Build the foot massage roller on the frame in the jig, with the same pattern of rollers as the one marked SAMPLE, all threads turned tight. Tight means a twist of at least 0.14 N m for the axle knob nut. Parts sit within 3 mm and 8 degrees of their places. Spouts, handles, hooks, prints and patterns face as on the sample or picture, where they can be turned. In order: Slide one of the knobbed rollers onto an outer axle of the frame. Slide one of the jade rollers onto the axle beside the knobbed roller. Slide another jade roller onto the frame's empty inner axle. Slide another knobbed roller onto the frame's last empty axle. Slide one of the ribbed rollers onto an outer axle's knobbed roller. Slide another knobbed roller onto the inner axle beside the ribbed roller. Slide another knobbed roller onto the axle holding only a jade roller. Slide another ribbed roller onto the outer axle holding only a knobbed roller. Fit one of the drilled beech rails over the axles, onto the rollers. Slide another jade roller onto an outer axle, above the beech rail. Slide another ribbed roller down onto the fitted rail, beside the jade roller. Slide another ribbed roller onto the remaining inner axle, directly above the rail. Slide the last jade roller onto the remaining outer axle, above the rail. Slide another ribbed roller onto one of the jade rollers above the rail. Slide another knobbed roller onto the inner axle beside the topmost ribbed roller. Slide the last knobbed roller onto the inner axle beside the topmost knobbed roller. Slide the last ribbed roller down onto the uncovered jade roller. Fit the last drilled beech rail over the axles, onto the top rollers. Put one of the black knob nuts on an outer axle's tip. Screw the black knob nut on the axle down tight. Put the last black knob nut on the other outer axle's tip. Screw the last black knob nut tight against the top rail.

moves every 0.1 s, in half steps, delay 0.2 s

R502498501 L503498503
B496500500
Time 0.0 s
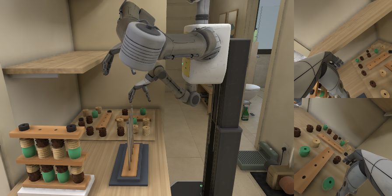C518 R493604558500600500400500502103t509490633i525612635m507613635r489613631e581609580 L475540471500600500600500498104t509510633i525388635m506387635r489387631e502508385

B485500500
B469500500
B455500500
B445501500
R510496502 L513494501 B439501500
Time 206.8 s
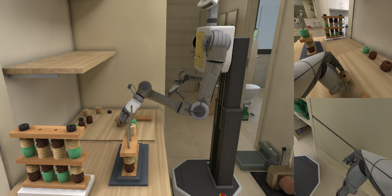C518 R568639652538593500407538500103t509490633i525612635m507613635r489613631e656593670 L465618512448584516524496597021t514476635i516423636m507453580r489456571e579605514

Lt502475492i503523492m500500496r500500497
Lt502474492i503525492m500500497r500500497
Lt502474493m500500497r500500497
Lt502474493i504524493m500500497r500500497
Lt502474492m500500497r500499497
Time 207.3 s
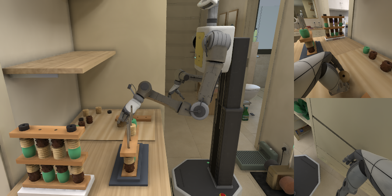C518 R568639652538593500407538500103t509490633i525612635m507613635r489613631e656593670 L465618512448584516524496597019t514475634i516426635m507453574r489456566e579605514

Lt502474493m500500497r500499497
Lt502474492m500500497r500499497
Lt502474492m500499497
L502484501t502474492r500499498
L502460501t502475492m500499498e485494493
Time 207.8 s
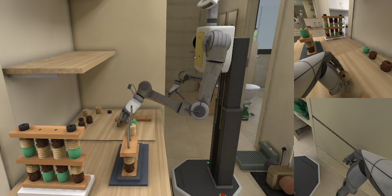C518 R568639652538593500407538500103t509490633i525612635m507613635r489613631e656593670 L465618512448584516524496597019t515474634i517426635m507453569r489455562e579605514

L502434496t502475492r500499499e474490490
L502414490t502475493i503525492e465488490
L504406473t502475493e461486484
L505412452t502475493e465482471
L508420429498498499500t502475492e471480458
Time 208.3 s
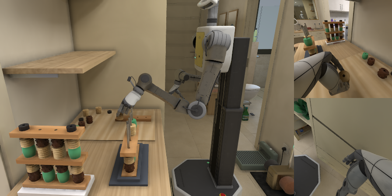C518 R568639653538593500407538500103t509490633i525612635m507613635r489613631e656593670 L466602510448584516524496597019t515474634i517425635m507452567r489454560e573603512

L511430415t502475492e478478452
L511436410500498500500t502475492e481478450
L511440410500498500500t502475493e482476448
L511438410500496500500t502475493e483474446
L511438410t502475493
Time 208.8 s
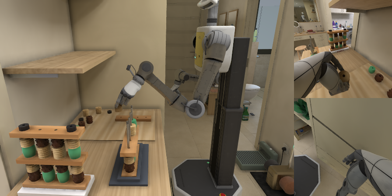C518 R568639652538593500407538500103t509490633i525612635m507613635r489613631e656593670 L467584489448584515523496597019t515474634i517425635m507452567r489454560e567597500

L511438410t502475492
L511440410497498501500t502475492
L514440407497496501500t502475492e488466444
L519446405t502475493e497466444
L528454405500496500500t502475493e507470446
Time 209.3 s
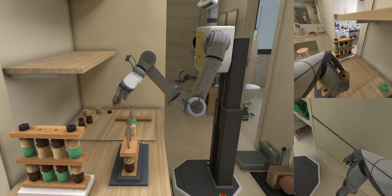C518 R568639652538593500407538500103t509490633i525612635m507613635r489613631e656593670 L470569465447584514521497598019t515474634i517425635m507452567r489454560e564589486

L535464406t502475493e518474451
L543476403t502475492
L549486404497496501500t502475492
L553494408t502475492
L554498411t502475493
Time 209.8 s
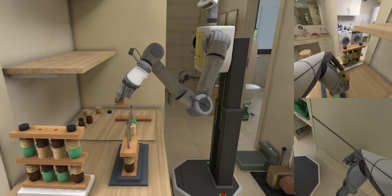C518 R568639652538593500407538500103t509490633i525612635m507613635r489613631e656593670 L478562440447584513519496598019t515474634i517425635m507452567r489454560e569583474

L544506423500498500500t502475493
L526514444t502475493
L510516469t502475492
L503506488t502475492e511498494
Lt502475492
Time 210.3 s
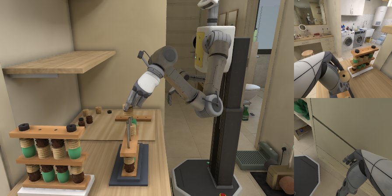C518 R568639652538593500407538500103t509490633i525612635m507613635r489613631e656593670 L487564422447584513518496598019t515474634i517425635m507452567r489454560e577582469

Lt502475493
Lt502475493
Lt502475493
Lt502475492
Lt502475492
Lt502475492
Lt502475493
Lt502475493
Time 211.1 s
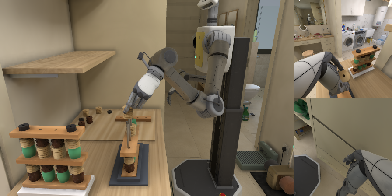C518 R568639652538593500407538500103t509490633i525612635m507613635r489613631e656593670 L487565422447584512517497598019t515474634i517425635m507452567r489454560e578582468

L502496505t502475493
Lt502475492
Lt502475492
Lt502475492
Lt502475493
Lt502475493
L505500503t502475493
L505502503t502475492
L505506503t502475492
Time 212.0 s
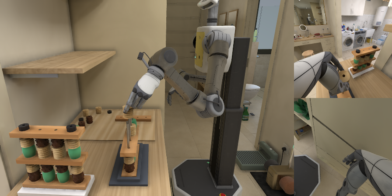C518 R568639652538593500407538500103t509490633i525612635m507613635r489613631e656593670 L487564422447584512517497598019t515474634i517425635m507452567r489454560e578582469

L504508502t502475492
L502508501t502475493
L501506503t502475493
Lt502475493
Lt502475492
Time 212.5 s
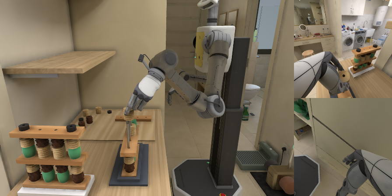C518 R568639652538593500407538500103t509490633i525612635m507613635r489613631e656593670 L487567422447584512517497598019t515474634i517425635m507452567r489454560e579583469

Lt502475492
Lt502475492
L503510503t502475493
L503532503t502475493
L502558501t502475493
L502574501t502475493
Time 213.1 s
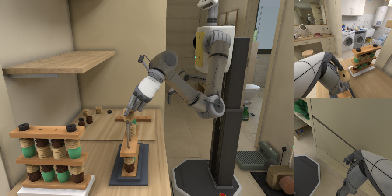C518 R568639652538593500407538500103t509490633i525612635m507613635r489613631e656593670 L487569423447584512517497598019t515474634i517425635m507452567r489454560e580585471

L503572503t502475492
L503556503t502474492
L504540502t502475492
L501530503t502475493e513510506
L501518503t502475493
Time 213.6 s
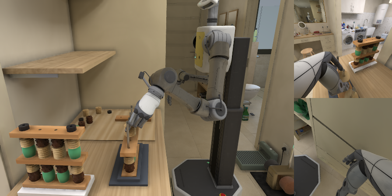C518 R568639652538593500407538500103t509490633i525612635m507613635r489613631e656593670 L487586422447584512517497598019t515474634i517425635m507452567r489454560e585591477

Lt502475493
Lt502475493
Lt502476493
Lt502477494i503524493
Lt501489498i501512498
L504504502t500500499i499500500
Lt500501500i500499500
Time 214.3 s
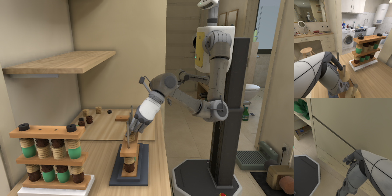C518 R568639652538593500407538500103t509490633i525612635m507613635r489613631e656593670 L487588422447584512517497598019t515473634i517425635m507452567r489454560e586591477

L502504501
hold
hold
L530498496t500503500i500499499
L556494497
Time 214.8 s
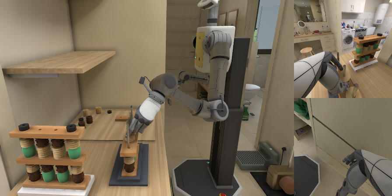C518 R568639652538593500407538500103t509490633i525612635m507613635r489613631e656593670 L488588422447584512517496598020t515474633i517423636m507452567r489454560e586591477

L566482528498504499500t500503500
L559474569500510500500t500501500m500501505r500502504
L540474600500514500500i499500501m500501506r500503507
L521480613500516500500t500500501m499500507r500502507e527518528
L505482619500516500500m499500507r500500506e513516528
